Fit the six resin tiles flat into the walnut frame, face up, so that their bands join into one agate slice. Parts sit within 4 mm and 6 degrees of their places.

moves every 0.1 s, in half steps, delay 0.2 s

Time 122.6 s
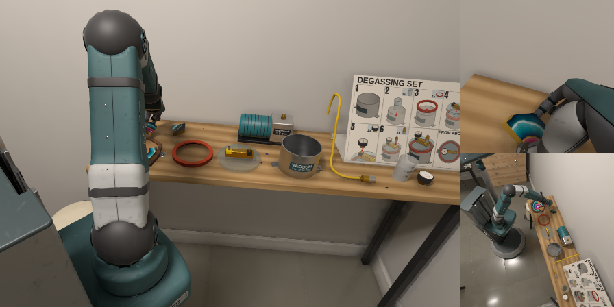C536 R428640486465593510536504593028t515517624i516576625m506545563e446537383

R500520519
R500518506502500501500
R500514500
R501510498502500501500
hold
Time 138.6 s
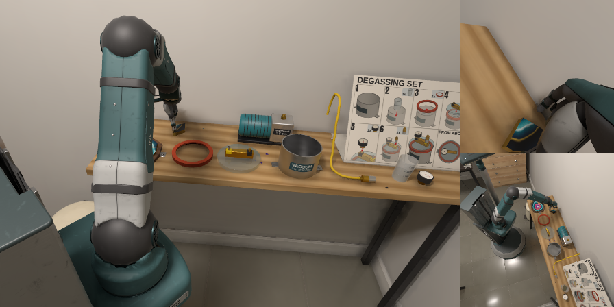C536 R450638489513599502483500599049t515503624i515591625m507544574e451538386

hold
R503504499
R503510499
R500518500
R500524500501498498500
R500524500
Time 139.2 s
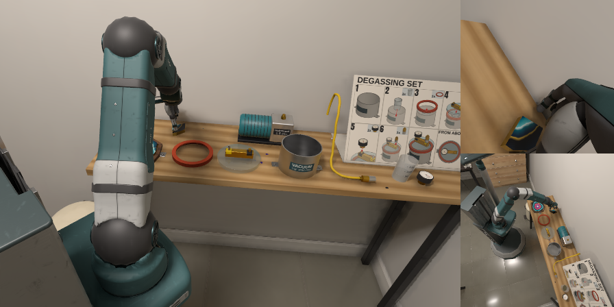C536 R451640489513599502483500599049t515503624i515591625m507544574e451539387

R500522500500500500500
R500516500
R500510500
hold
R500502500
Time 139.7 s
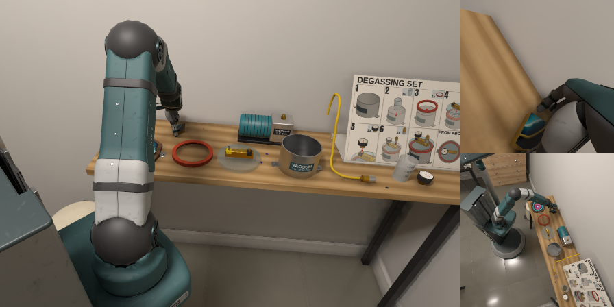C536 R451645489514599502483500598049t515503624i515591625m507544574e451541389

hold
hold
Rt500507500i500494500
Rt500513500i500488500
Rt500512500i500488500
Rt500511500i500489500
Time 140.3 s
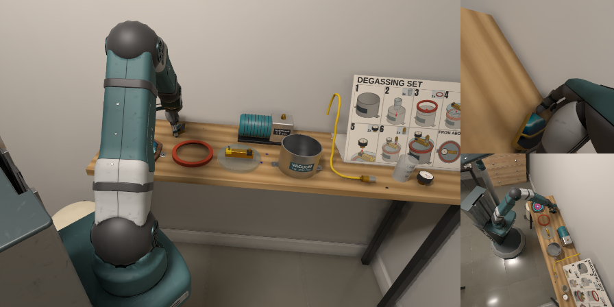C536 R451646489514599502483500598040t515509624i515585625m507544574e451541389

Rt500501500i501499500m500500499
Rm500500498
Rm500500497
R497500497501494496500t500502500i500497500m500500497
R494500494503488492500
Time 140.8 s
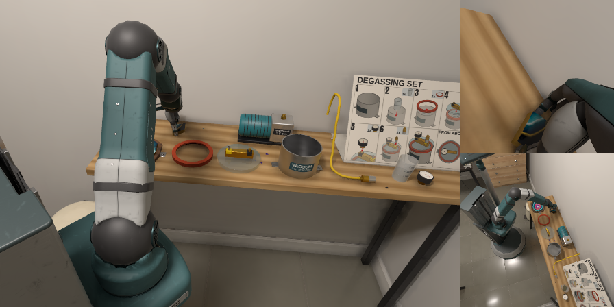C536 R451646489514599502483500598034t515513624i516581626m507544573e451541389

R489500490503478486500
R483500488505470479500t500503500
R478502484510464476500
R479502482513462473500
R481502483514462471500
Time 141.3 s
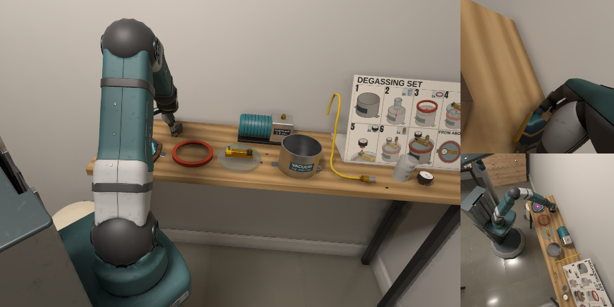C536 R447646487527595512461500592034t515513624i515580626m507544571e449539387

R481502483516464472500
R482502483520468473500
R486502485519472475500
R489502488515480482500
R492502493510488491500
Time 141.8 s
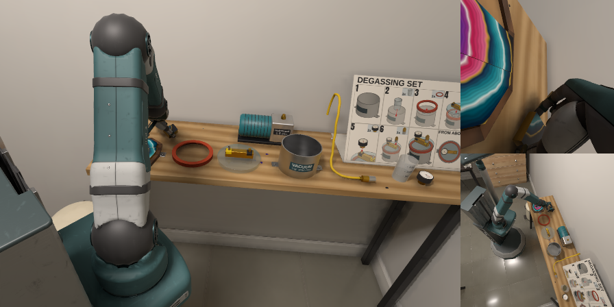C536 R444646483543582539433500574033t515513625i515580626m507544571e447537383

R497502497506496496500
hold
hold
hold
R500500500498500499500t501501500i500499500
Rt500499500i500499500
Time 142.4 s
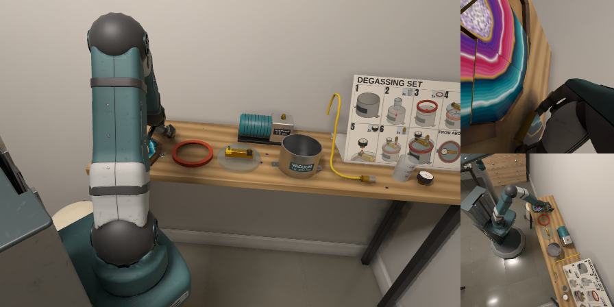C536 R443646483545577545429500571033t515514625i515580626m507544571e447537383

Rt500498500i500502500
R500498500t500496500i500505500
R500494500t500493500i500508500m500500501
R500488500t500495500i500506500m500500502
R500482500m500500503
R502478501497504503500t500499500
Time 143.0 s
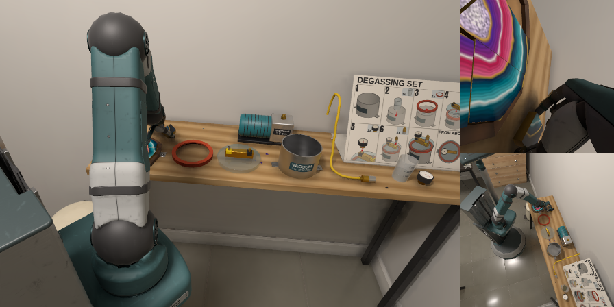C536 R443645483545578544429500571042t515508625i515586626m507544571e447536382

R503480503490510511500
R502484505483520519500
R504490508478530528500
R505494510475540536500
R507496511478548539500i500499500
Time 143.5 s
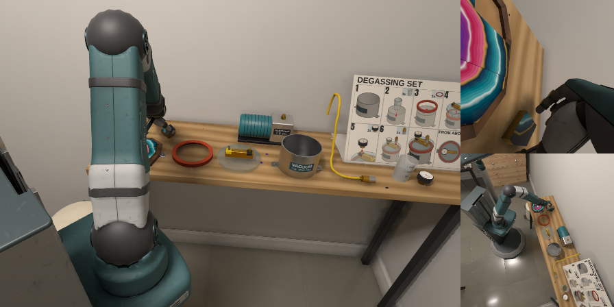C536 R443641483540586532438500578045t515506625i515588626m507544574e448535380

R508498509482552540500m500500501
R508498507486554540500
R510498508491554539500
R510498508495554539500
R509500503499556540500
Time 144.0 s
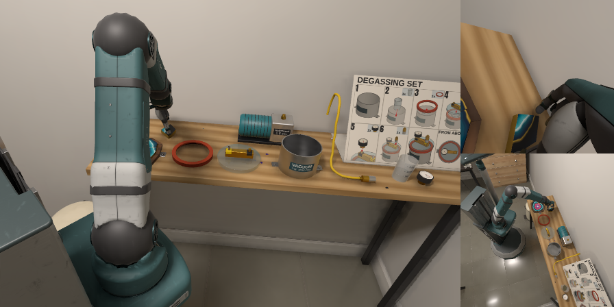C536 R444640485512599503481500598044t515506625i515587626m507544574e449537384

R510500501504556539500
R510500501508554539500
R510502501514552541500
R509504499517552542500
R510502497522548541500
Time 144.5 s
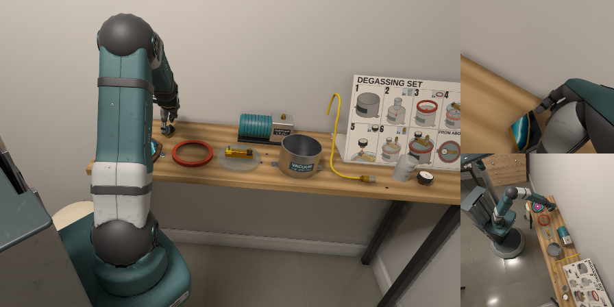C536 R445640486476597508532500595044t515506625i515587626m507544575e451537383

R508504496528544541500
R506506496531538540500
R505508498530530536500
R503512497525520525500
R503518499516512516500
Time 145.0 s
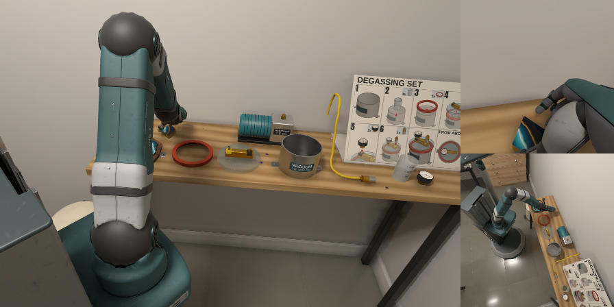C536 R445641486452575545568500574044t515506625i515587626m507544575e452537383

R500520500508506509500
R500522500
R501516498
R501512498
hold
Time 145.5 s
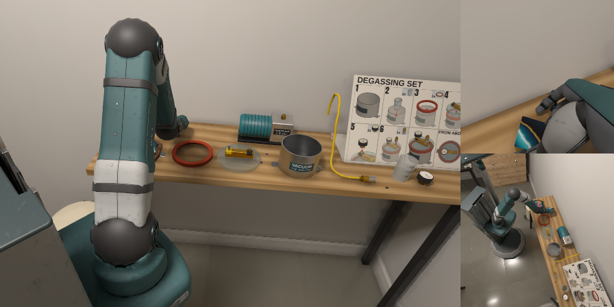C536 R446645487448564556573501568044t515506625i515587626m507544575e452540388

hold
hold
Rt500505500i500496500
Rt500511500i500490500
Ri500489500
Rt500510500i500489500
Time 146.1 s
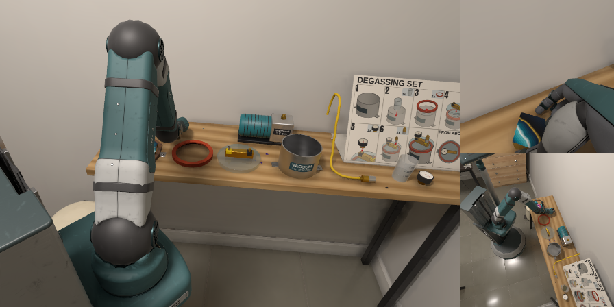C536 R446646487448565556573500568038t515511625i515583626m507544575e452540388

Rt500509500i500494500
Rt500499499i500497499m500500499
Rt500499499m500500498
R499500502496496494500m500500497
R499498504489492488500t500503500i500497500m500500497
R499496504481486481500
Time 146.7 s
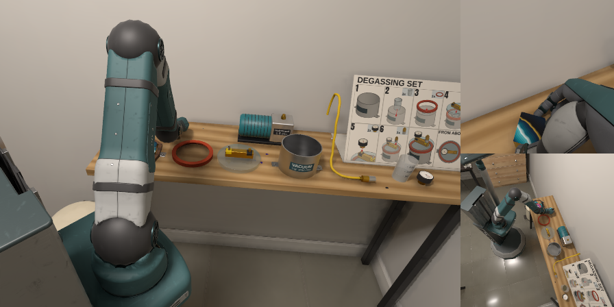C536 R446646487448565555573500568031t515514624i515576625m507544573e452540388

R498494506476478473500
R498494506472470465500
R496494507472466463500
R494494506476462464500
R494496504481460464500
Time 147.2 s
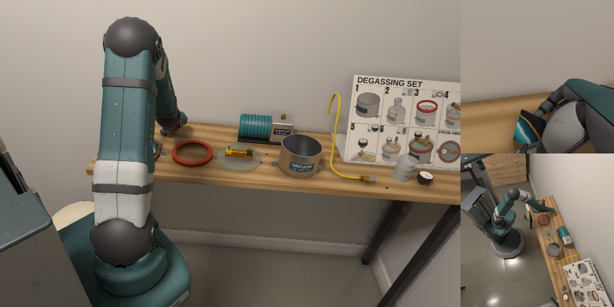C536 R446646487458586530558499582030t515515624i515576626m507544571e452538386

R494496504484458465500
R494496504488456466500
R493498502491454465500
R494500500495454466500
R494500500498454468500
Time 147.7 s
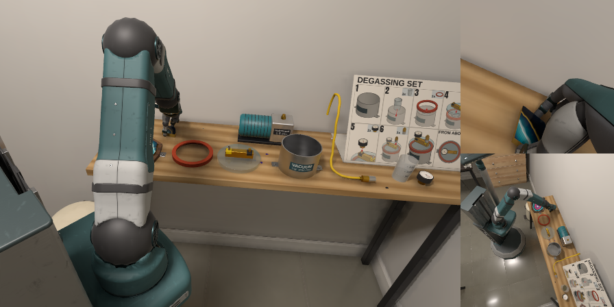C536 R445645487487599502517500599030t515515624i515576626m507544571e451540387

R492500499501452466500
R492500497503452467500
R492500497507454467500
R493500496510458470500
R494500494510462472500
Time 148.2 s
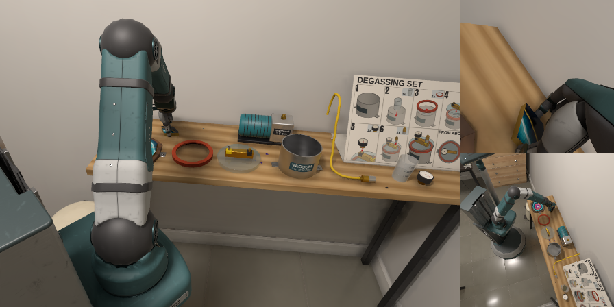C536 R444646487515599504477500597030t515515624i515576626m507544571e449540387

R496502494508472477500
R499500497506482487500
R500500500504492495500
hold
R500500500500500500500
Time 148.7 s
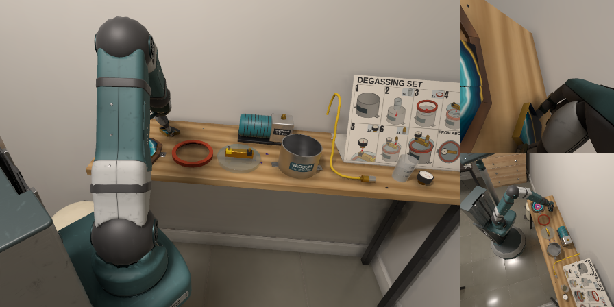C536 R444646487532593518451500587030t515515624i515576626m507544571e448539386

hold
Rt500502500
Rt500501500i500499500
Rt500499500i500501500
Rt500497500i500503500
Rt500495500i500505500
Rt500491500i500511500m500500502
Rt500495500i500509500
Ri500505500m500500503
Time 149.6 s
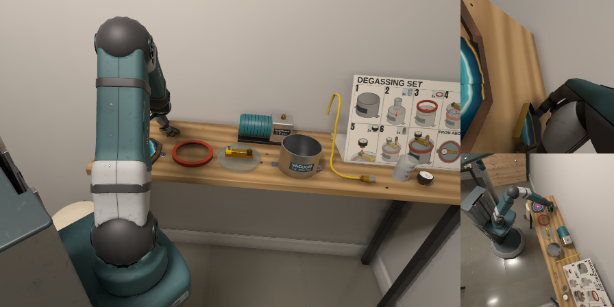C536 R444646487532593518451500587036t515511624i515580626m507544571e448539386

hold
R500498500
hold
R500494500
R500488500
R500482500499502502500
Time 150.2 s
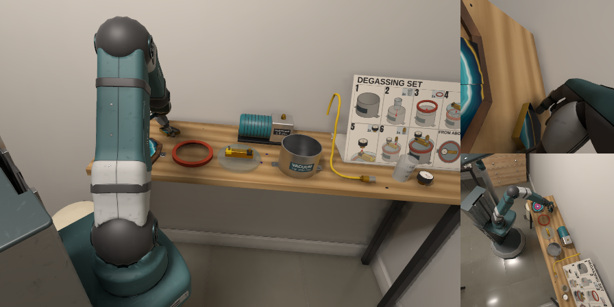C536 R444645487532593518451500587044t515507624i515587626m507544574e448539386

R500480500499504504500
R502482501494514511500
R504484501492524518500
R508490503488536528500
R508494503488548534500
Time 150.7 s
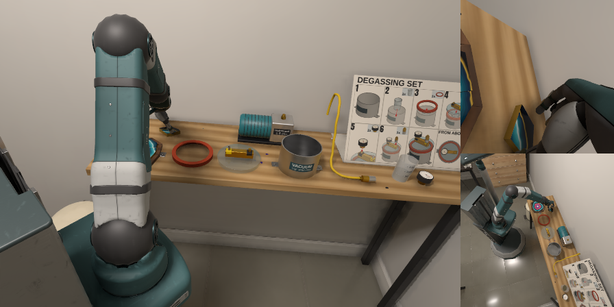C536 R444641487528595513458500591044t515507624i515587626m507544574e449537384

R508498503493554538500
R510500501497556539500
R511500499499556540500
R509500499504556539500
R509500499510554539500
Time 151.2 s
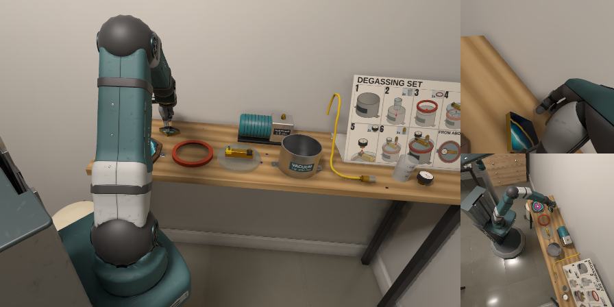C536 R445640487492600501509500600044t515507624i515587626m507544574e450538384

R510502497514552541500
R510504495516548539500
R508506494518540534500
R506510496517528525500
R503516497511516517500
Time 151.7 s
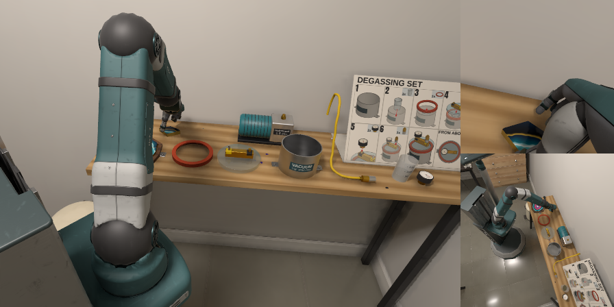C536 R446640487464591521550500586043t515507624i515587626m507544574e452536382

R501520498506508508500
R500520500
R500516500
R500510500
hold
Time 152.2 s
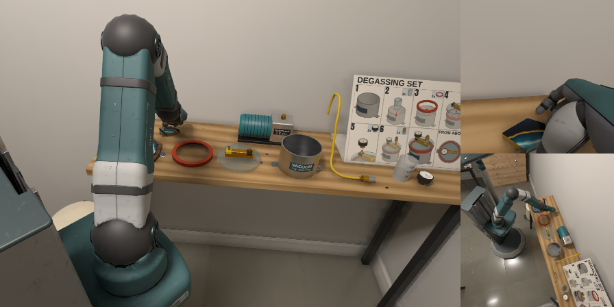C536 R446644487457585532560500580043t515507624i515587626m507544574e452538385

hold
hold
Rt500512500i500490500
hold
Rt500511500i500489500
Rt500509500
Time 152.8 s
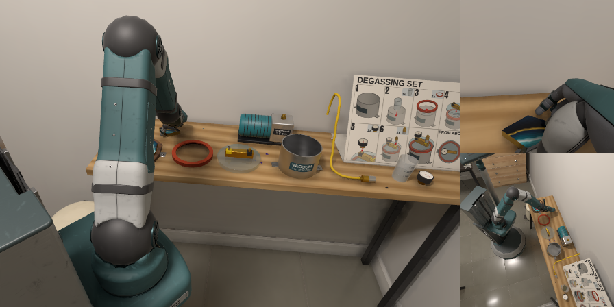C536 R446645487457585532560500580032t515515625i515579626m507544574e452538385

Rt500498500i500498500
Rt501499499i501497499m500500499
R500500500499498497500m500500498
R500500500494494494500t500504499i500495499m500500497
R499498502490486486500i500496500
R497498503487476477500
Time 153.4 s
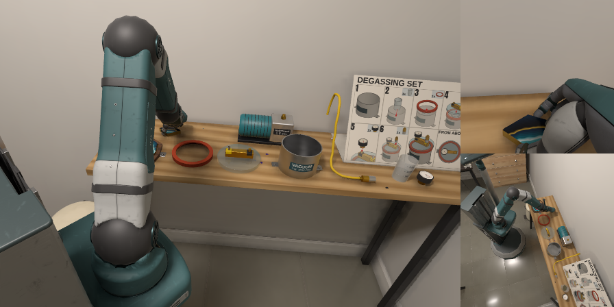C536 R446645487458586530559500581029t515516624i515575625m507544573e452538385

R496498505484466471500m500500499
R494498504484462467500t500503500
R494498504486458468500
R495498502490458467500
R495498502494458468500
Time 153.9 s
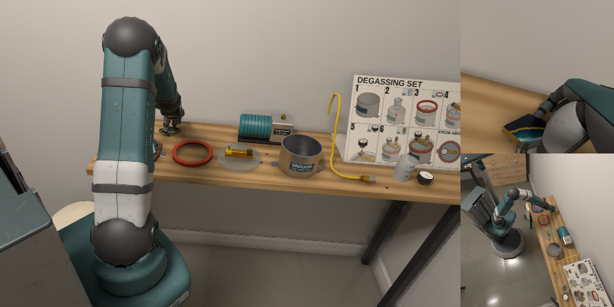C536 R446645487476597509534500594028t515516624i515575626m507544570e451539386

R494498500497460472500
R494500500498466476500
R496498501499478485500
R498498499501488492500
hold
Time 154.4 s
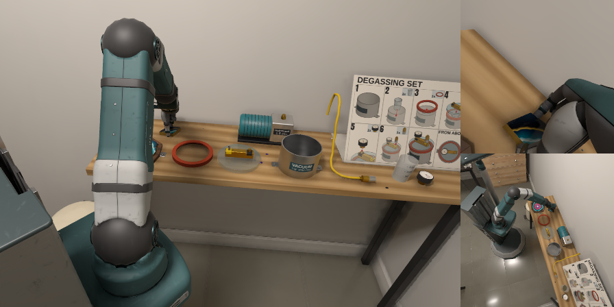C536 R445645487501600500498500600028t515516624i515575626m507544570e450540387

hold
R499500502500500500500
hold
Rt501508499i501494499
R501500498t501513498i501490498m500500497
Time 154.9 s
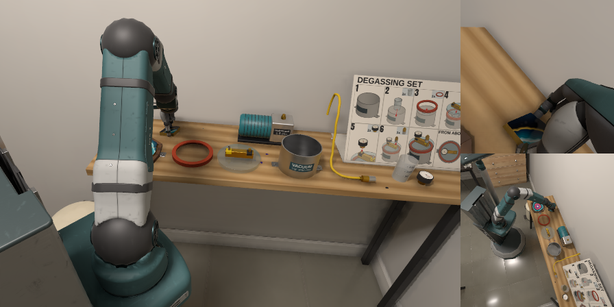C536 R445645487503600500495500600028t515516624i515575626m507544570e450540387

R501498498t501514498i501488498
R500494500m500500497
R498488499m500500497
R495484496m500500497
R485480489500498500500m500500497
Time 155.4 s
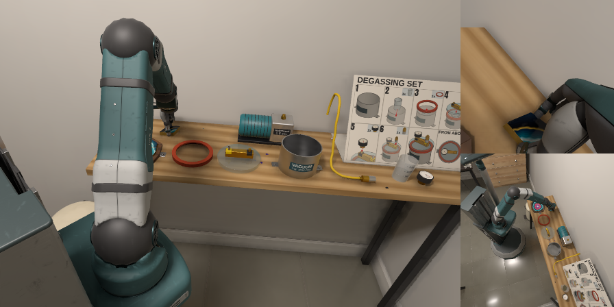C536 R445644487503600500495500600026t515518624i515574625m507544567e450539387

R467478478500494500500
R445478464502490501500i502487498m500501498
R424478451502486501500
R410482442501484503500
R403488437501482503500
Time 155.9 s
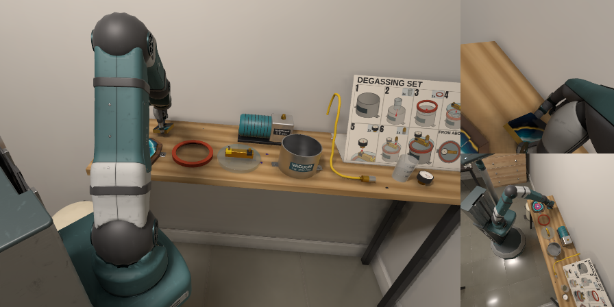C536 R436639481502600501489499599027t515518624i515574625m507544563e447534379

R406496440501482503500
R413502445501482503500
R430506457499486502500
R451504471499490502500
R472502482
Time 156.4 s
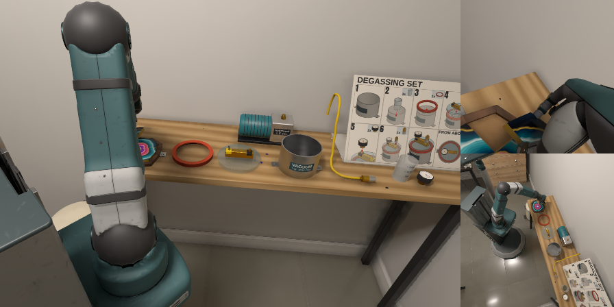C536 R413637465500600503473497596027t515518624i516574626m507545563e442530370

R488500492
R494500498
hold
R498500499
hold
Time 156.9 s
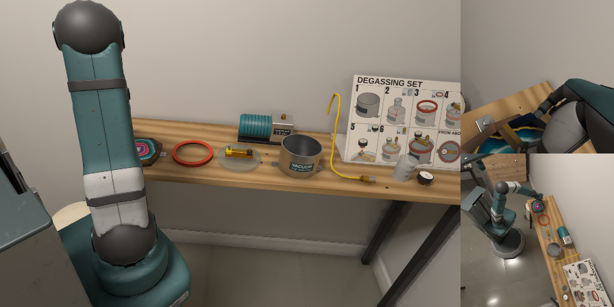C536 R408638462500600503470497595027t515518624i516574626m507545563e441530369

hold
R500506500
R503512499
R503512499
R501510498
R501508498
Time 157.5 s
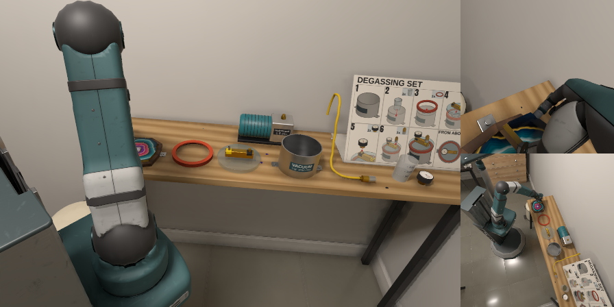C536 R408640462500600503470497595027t515518624i516574626m507545563e440531370

R501506498
R504502495
R507502492
hold
hold
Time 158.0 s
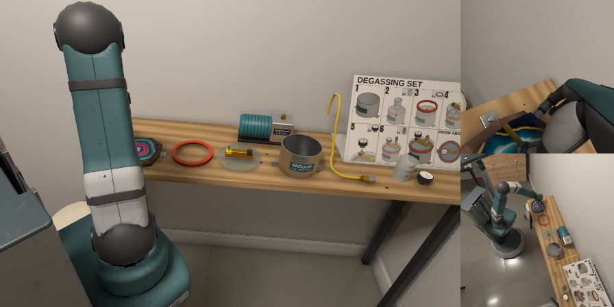C536 R408641461500600503470497595027t515518624i516574626m507545563e441531370

R499504502492500497500
R499506504485500495500t501512499
R498506506483500494500
R498504506485500495500
R499504504
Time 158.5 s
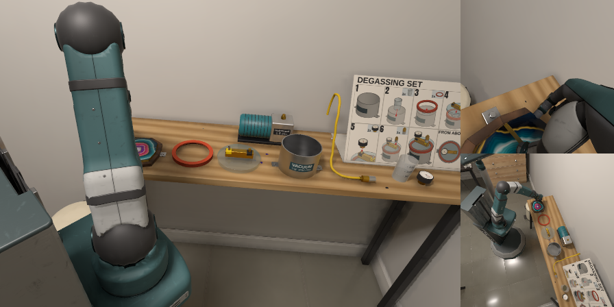C536 R409642461502600496470505595027t515518624i516574626m507545563e440532373

R499502502498500499500
hold
hold
Rt501506499i500494499
Rt500501500i500500501
Rt500498500i500502500
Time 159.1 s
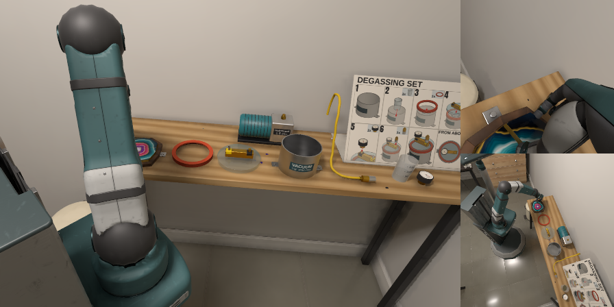C536 R408642462504599490470511595027t515517625i516574626m507545563e439533374

Rt500496500i500504500
Rt500495500i500505499m500499503
Rm500499507
Rt500497500m500498507
Rt500499500m500500506
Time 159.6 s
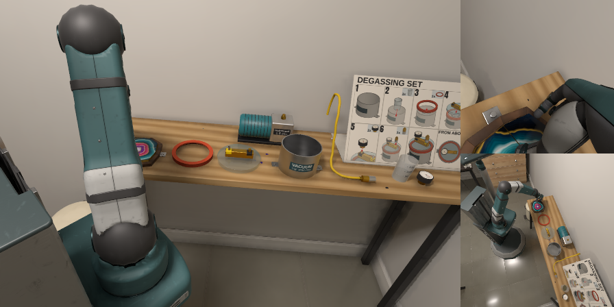C536 R408642462504599490470511595034t515513625i515579625m507544564e439533374

Rt500501500m500500505
hold
hold
R500492500
R500484500i500499500
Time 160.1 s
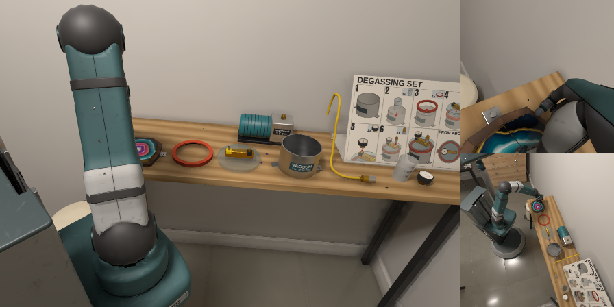C536 R408642462504599490470511595035t515512625i515581625m507543573e439533374

R503474499t500501500m500500501
R508466496
R522462491500494494500
R540462482502486488500
R557462475503474480500
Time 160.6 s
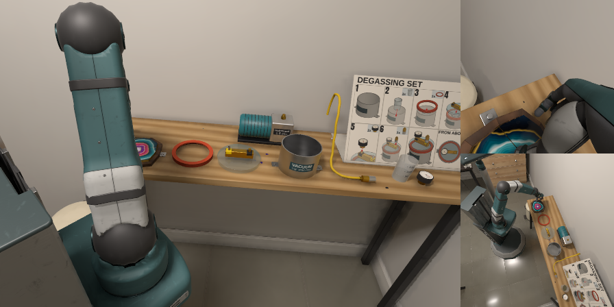C536 R410636461504599490470511595034t515513625i515580625m507543574e441530369

R570462469503464473500
R572464468501460471500
R574466468502458469500
R572468468501462473500
R567470470500472477500
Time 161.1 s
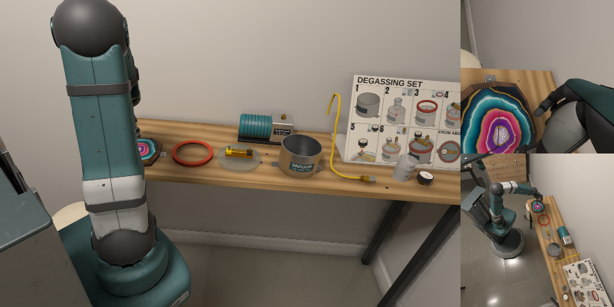C536 R427626454528596498446517583033t515513625i515580625m507543574e447526356

R553478480499482485500
R535486489499492491500
R521494494
hold
hold
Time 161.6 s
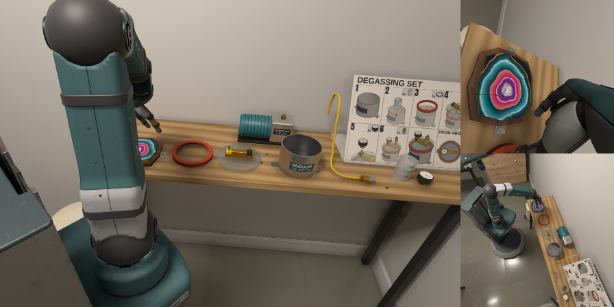C536 R440619448542591505435526571033t515513625i515580625m507543574e449524348

hold
hold
hold
hold
hold
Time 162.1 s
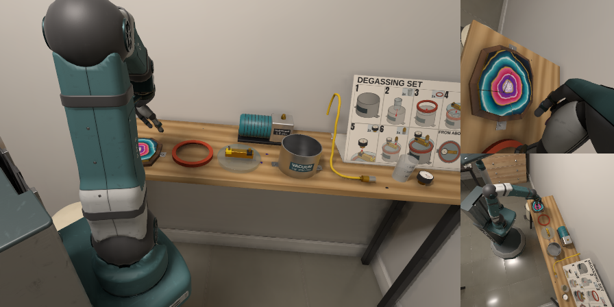C536 R441619448542591505435526571033t515513625i515580625m507543574e449524349

hold
hold
hold
hold
hold
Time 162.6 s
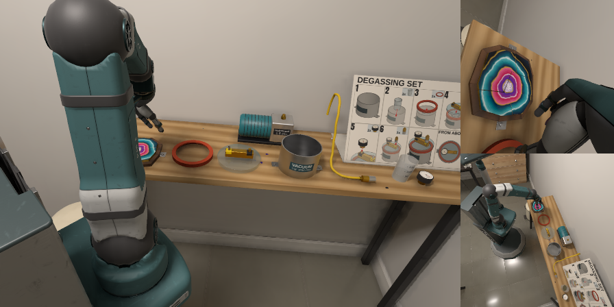C536 R441619448542591505435526571033t515513625i515580625m507543574e449524349

done
